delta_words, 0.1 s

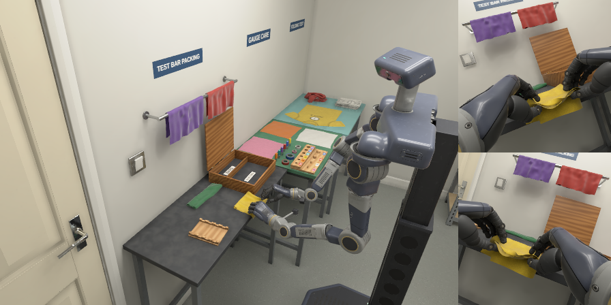R 196 1009 1337, -78 62 -7, -60 -72 34, 7, tips 15 36 124, 21 58 125, 4 58 125, -13 58 122, -28 60 109. L 147 1009 1256, -33 62 71, 59 72 -35, 7, tips 15 -36 124, 21 -58 125, 4 -58 125, -13 -58 122, -28 -60 109. Base. Camera 1831, 1 48 88, 100 -1 0

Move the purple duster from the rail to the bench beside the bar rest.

R left 2 up 2 away 1 open 7t500496500i500505500m500504500r500505500l500505500 L left 2 up 2 away 1 open 7t500504500i500496500m500495500r500495500l500495500 B500500500
